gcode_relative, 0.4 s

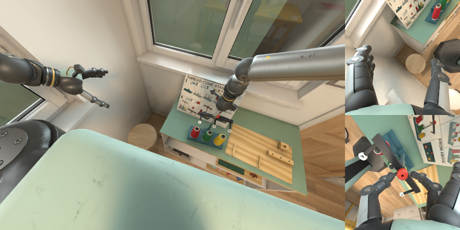R 520 -111 274, -1 0 -100, 87 -49 0, 35, tips 0 -27 145, 23 102 129, 0 25 146, -23 103 129. L 354 423 463, 56 -36 -75, -80 -49 -36, 126, tips 0 76 145, 23 -74 147, 0 -74 147, -23 -74 147. Base. Camera 117 24 837, 48 16 -86, 32 -95 0

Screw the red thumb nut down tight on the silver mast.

T1 G91 G1 X-0.2 Y-0.5 Z0.1 A-0.1 B0.1 C-0.6 S28.8
T1 M100 (thumb) 0.0 3.3 0.0
T1 M100 (middle) 0.0 -3.3 0.1
